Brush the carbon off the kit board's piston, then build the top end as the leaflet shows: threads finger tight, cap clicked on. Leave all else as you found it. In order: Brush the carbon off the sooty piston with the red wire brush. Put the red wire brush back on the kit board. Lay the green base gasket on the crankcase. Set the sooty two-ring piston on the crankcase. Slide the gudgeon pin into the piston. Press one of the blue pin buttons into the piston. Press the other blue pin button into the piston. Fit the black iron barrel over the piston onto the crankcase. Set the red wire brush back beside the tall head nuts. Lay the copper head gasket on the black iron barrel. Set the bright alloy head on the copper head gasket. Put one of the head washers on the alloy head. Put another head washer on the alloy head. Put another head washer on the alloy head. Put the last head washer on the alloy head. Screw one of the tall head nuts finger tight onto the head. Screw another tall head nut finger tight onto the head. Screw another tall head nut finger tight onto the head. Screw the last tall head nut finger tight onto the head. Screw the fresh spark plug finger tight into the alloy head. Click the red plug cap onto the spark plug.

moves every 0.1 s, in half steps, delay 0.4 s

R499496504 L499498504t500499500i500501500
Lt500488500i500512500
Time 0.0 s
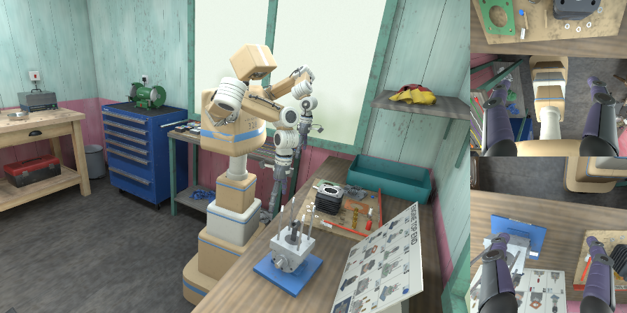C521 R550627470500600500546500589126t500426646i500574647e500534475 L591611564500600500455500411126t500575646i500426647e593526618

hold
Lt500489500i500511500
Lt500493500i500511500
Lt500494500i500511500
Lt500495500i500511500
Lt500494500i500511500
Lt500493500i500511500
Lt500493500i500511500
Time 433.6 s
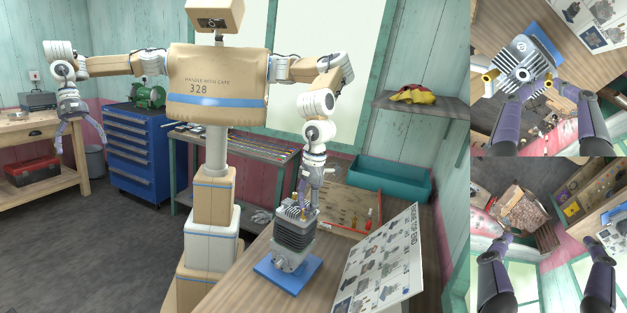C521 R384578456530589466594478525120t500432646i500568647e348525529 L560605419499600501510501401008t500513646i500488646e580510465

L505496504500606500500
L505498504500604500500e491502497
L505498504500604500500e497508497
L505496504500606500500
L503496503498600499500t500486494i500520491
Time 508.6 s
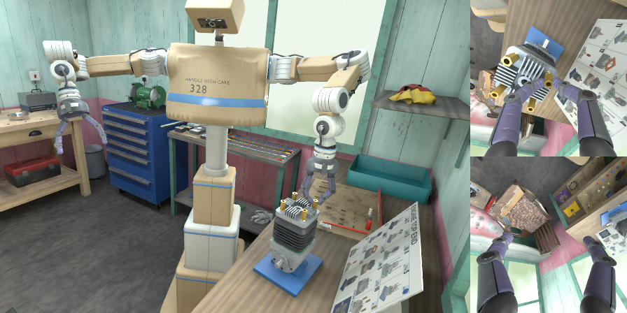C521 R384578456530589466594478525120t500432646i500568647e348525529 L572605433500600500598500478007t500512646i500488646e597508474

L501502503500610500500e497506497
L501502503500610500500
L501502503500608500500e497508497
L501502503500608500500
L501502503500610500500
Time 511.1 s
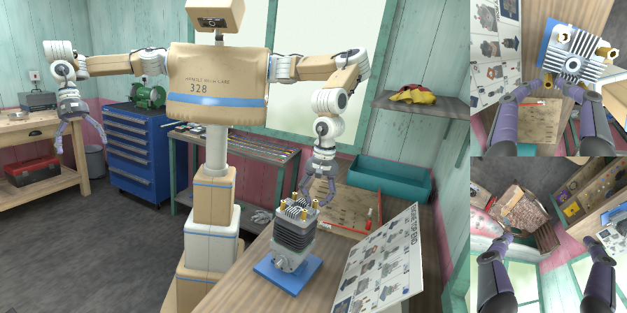C521 R384578456530589466594478525120t500432646i500568647e348525529 L571606433500600500404500528022t500520646i500481647e596507473

L501498504500392500500
L501498503498394499500e496510499
L501498503498394499500
L499498502499394502500
L501498503500396500500e495504496
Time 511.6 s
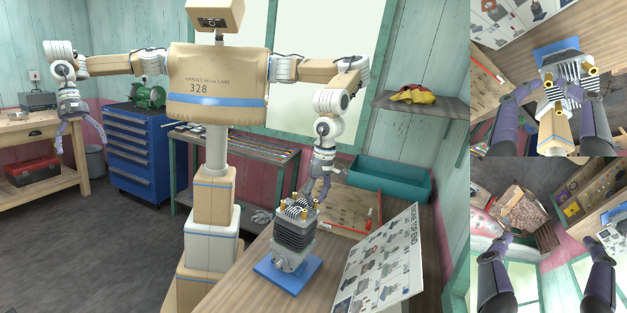C521 R384578456530589466594478525120t500432646i500568647e348525529 L572606433500600501424500435022t500520646i500481647e598512474

L501498503500392500500
L499496502500394500500e498504495
L501498503500394500500e496496494
L501498503500392500500
Re501502496 L501498503499394502500e495500496
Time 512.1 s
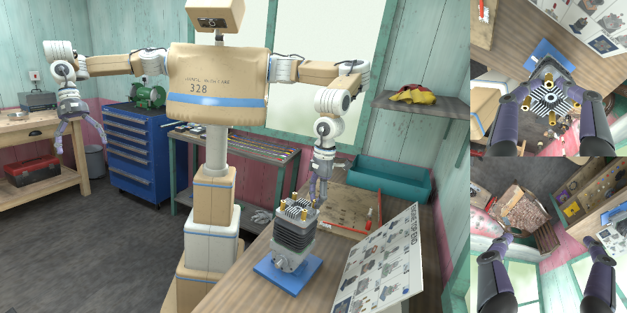C521 R384578456530589466594478525120t500432646i500568647e348525529 L572606433500600500515500401022t500520646i500481647e598514474

L501498504499396502500
L501496503500394500500e495500496
L501498503500392500500e493498495
L499498502500394500500
L501498503500392500500e495502496
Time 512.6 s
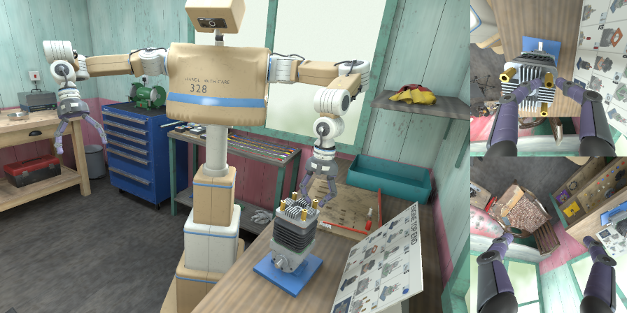C521 R384578456530589466594478525120t500432646i500568647e348525529 L571606433500600500591500460022t500520646i500481647e598514474

L503498503500394500500e498496495
L501496503500394500500
L501498503499394502500e496498499
L501500503500394500500
L501496503498402499500
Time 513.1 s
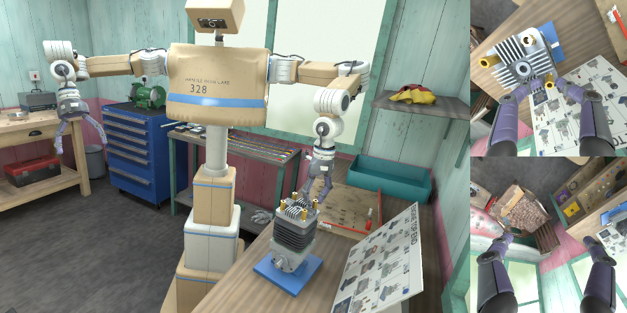C521 R384578456530589466594478525120t500432646i500568647e348525529 L571606433500600500583500555022t500520646i500481647e598514474

L501498503498438499500
L501498503500476500500
hold
hold
L502496505499500502500
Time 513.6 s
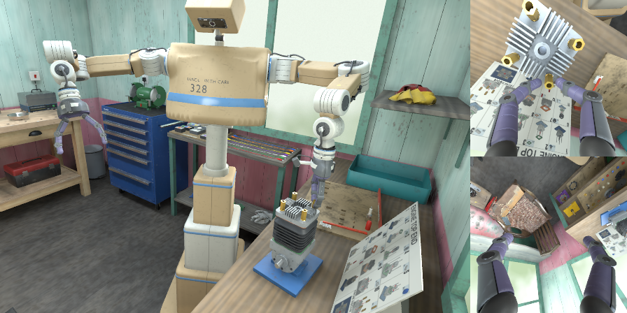C521 R384578456530589466594478525120t500432646i500568647e348525529 L571606433500600500501500600022t500520646i500481647e598515474

L505494504499498502500t500496500i500505500
hold
Lt500496500i500505500
Lt500496500i500505500
Lt500496500i500505500
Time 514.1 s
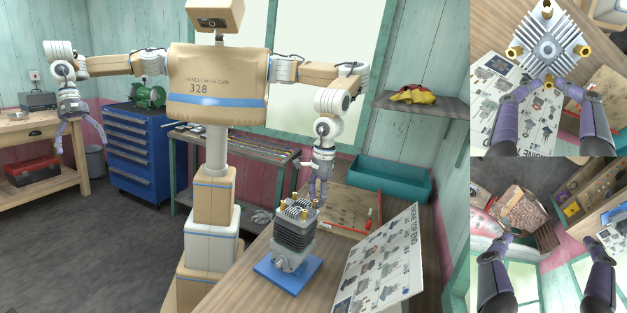C521 R384578456530589466594478525120t500432646i500568647e348525529 L571606433500600500490500599022t500520646i500481647e599516474

Lt500501500i500505500
Lt500494498i500510496
Lt500487494i500520490
L501498504500506500500t500480490i500527484e492494497
L501498504500544500500e489480494
L501496504500584500500t500481491i500527485
L501496504500602500500
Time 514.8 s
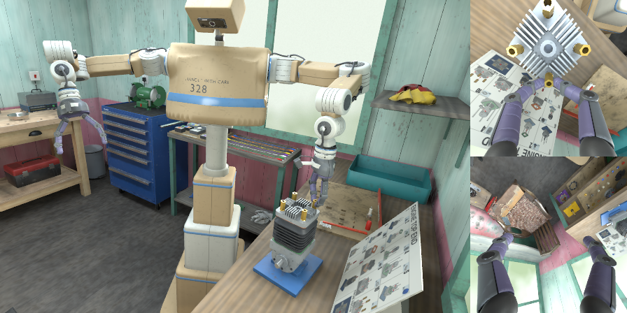C521 R384578456530589466594478525120t500432646i500568647e348525529 L572605433500600500489500599011t500515646i500488647e599515475

L501496504500606500500
L501496504500606500500
L501496504500606500500
L501496504500608500500e489482494
L502496505500606500500
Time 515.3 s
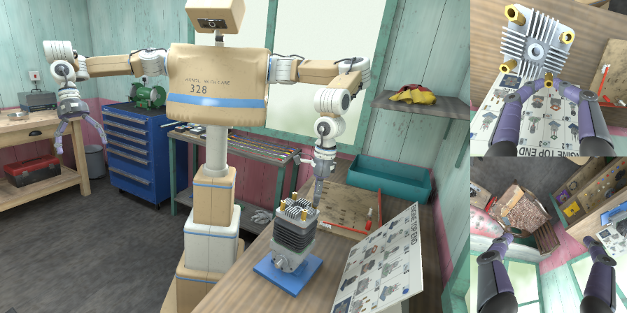C521 R384578456530589466594478525120t500432646i500568647e348525529 L572606433500600500539500592008t500513645i500488646e598512474

L502496505498604499500
L502496505498606499500e493502495
L502496505501606498500
L502496505501606498500e493504495
L502496505500604500500
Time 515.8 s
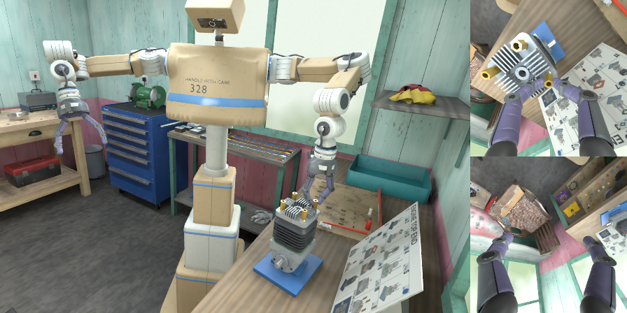C521 R384578456530589466594478525120t500432646i500568647e348525529 L572606433499600500599501517008t500513645i500488646e597508474

L504496506500606500500
L504496506498608499500e495504496
L505496504498606499500
L505498504500604500500e495504496
L503496503500606500500
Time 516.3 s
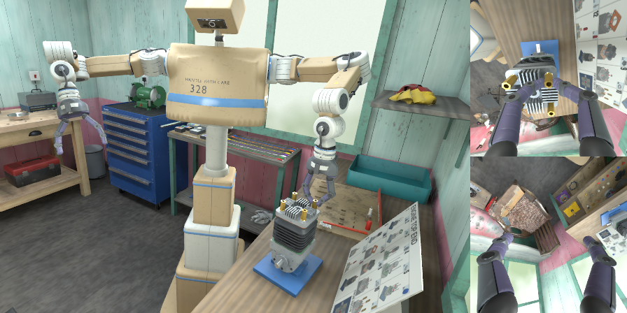C521 R384578456530589466594478525120t500432646i500568647e348525529 L571606433499600500568501426008t500513645i500489646e597508474

L503496503500606500500e493504495
L505496504498604499500
L505496504498606499500e498504499
L504496501498608499500
L504496501500606500500e497502497
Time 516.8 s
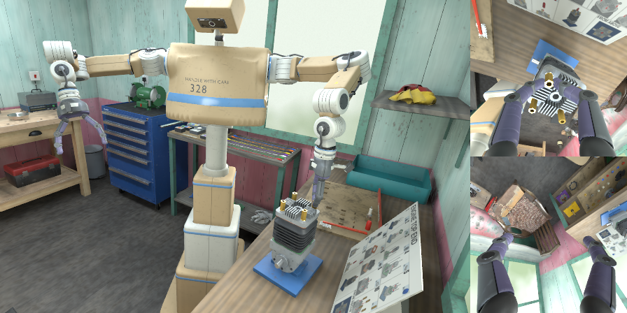C521 R384578456530589466594478525120t500432646i500568647e348525529 L571606433499600500474500404008t500513645i500489646e597508474

L504496501500604500500
L504498501500608500500
L503496503498598499500t500485494i500521490
L503496503498560499500t500495498i500507497
L501496503500522500500t500501500i500499500
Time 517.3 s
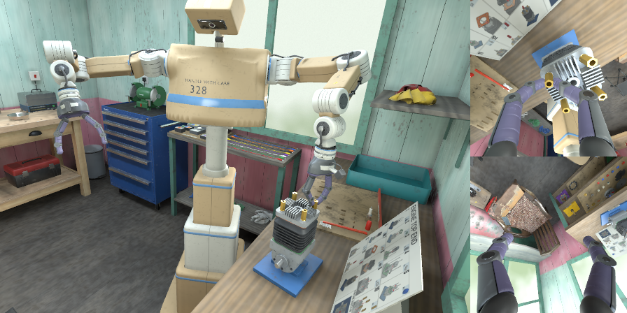C521 R384578456530589466594478525120t500432646i500568647e348526529 L572606433500600500405500469008t500513646i500489646e597508474

Lt500503500i500497500
Lt500505500i500496500
hold
L501498503t500502500i500496500
hold
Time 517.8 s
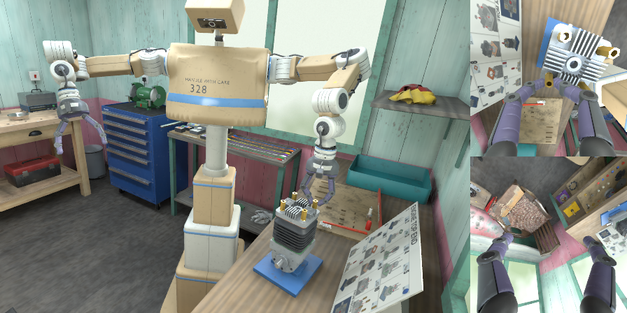C521 R384578456530589466594478525120t500432646i500568647e348525529 L572606433500600500407500536010t500514646i500488647e596506473

L501498503500492500500
L501498503500456500500
L503498503500416500500i500499500
L501498503500396500500
L501498504500394500500
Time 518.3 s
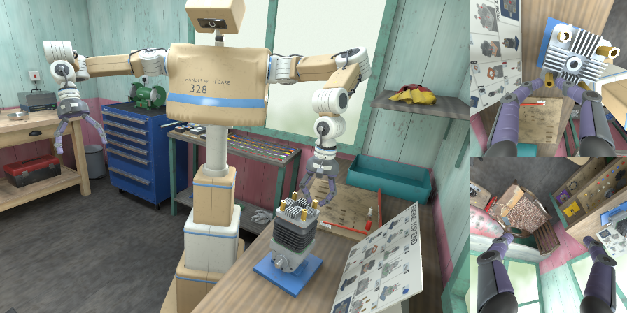C521 R384578456530589466594478525120t500432646i500568647e348525529 L572606433500600500407500536019t500519646i500483647e596506473

L501498503500394500500
L501498504500394500500
L501498504500394500500
L499498502500394500500
L501498503500390500500
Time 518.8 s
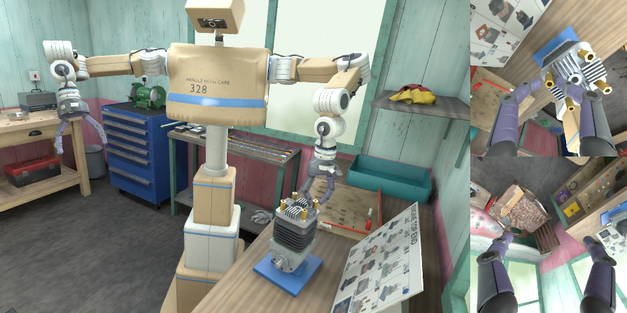C521 R384578456530589466594478525120t500432646i500568647e348525529 L572606433500600500407500464021t500519646i500482647e597510474

L501496503500392500500e496508499
L501498503500396500500e495498496
L499498502500396500500
L499496502500392500500e498498495
L501498503500394500500
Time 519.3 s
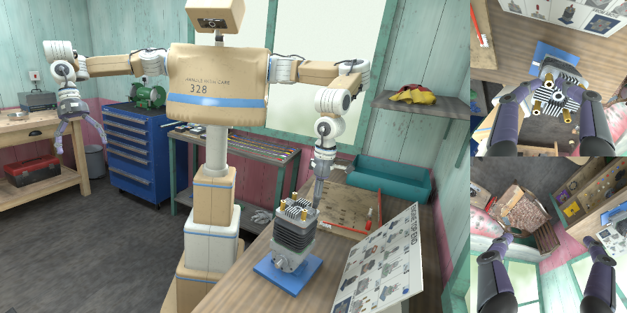C521 R384578456530589466594478525120t500432646i500568647e348525529 L572606433500600500481500402021t500519646i500481647e599514474

L501498503500394500500e499502496
L501498503500394500500e493494495
L501496503500394500500
L501496503500394500500e495498496
L501498503500394500500
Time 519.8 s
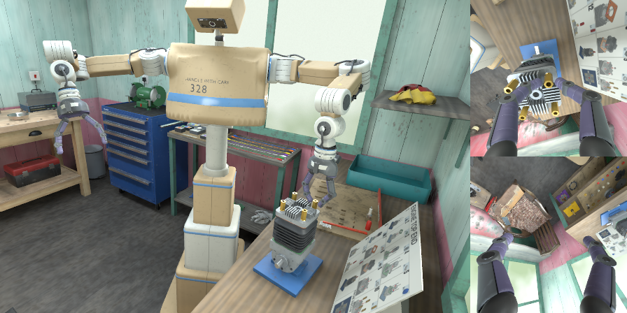C521 R384578456530589466594478525120t500432646i500568647e348525529 L572606433500600500573500431021t500519646i500481647e599514474

L499498502499394502500e499500497
L501500503499392502500e499496497
L501498503500392500500
L501496503500392500500e495502496
L503498503500394500500
